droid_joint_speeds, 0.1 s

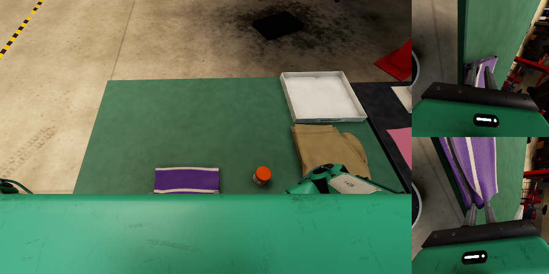R joints 33 19 -121 107 -26 -100 28, 291 -43 819, 79 -1 -62, 62 -1 79, 20. L joints 30 46 -119 116 -41 -85 31, 285 217 820, 78 0 -62, 62 1 78, 20. Torso joints 830. Base. Head 0 60. Camera 119 1 1604, 50 0 -87, 0 -100 0

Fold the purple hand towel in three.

[0.04, 0.01, 0.04, 0.05, 0.06, 0.00, -0.05, 0.73, 0.04, 0.04, 0.02, 0.06, 0.04, 0.04, -0.03, 0.73, 0.001, 0.000, 0.000, 0.00, 0.00, 0.00]
